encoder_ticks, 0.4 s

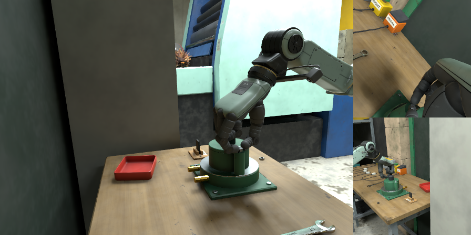R joints -14 21 93 -3 -77 -5, 690 154 913, 2 -9 -100, 96 29 0, 3, tips 22 40 129, 24 70 130, 8 53 80, -13 50 70. Torso joints 693. Camera 896 643 1110, -14 -97 -21, -99 15 -5
1890,2285,3107,2016,1173,1992,3,22,40,129,24,70,130,8,53,80,-13,50,70,693

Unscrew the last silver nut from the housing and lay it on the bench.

1809,2313,3062,1763,1094,2393,0,22,44,128,24,68,130,8,52,88,-13,48,79,693
